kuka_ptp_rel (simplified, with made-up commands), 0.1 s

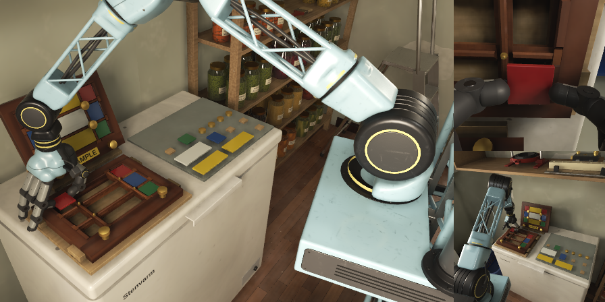R joints 4 57 20 84 -22 42 -50, 819 127 910, 1 3 -100, 28 96 3, 39, tips 0 -32 159, 30 104 173, 0 30 161, -30 95 176. Torso joints 621. Base. Camera 141 690 1649, 28 -76 -58, -93 -37 4

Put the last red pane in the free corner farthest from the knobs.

PTP_REL {A1 0.02, A2 0.16, A3 -0.03, A4 -0.10, A5 -0.03, A6 -0.06, A7 -0.04}
GRIP(24.0)
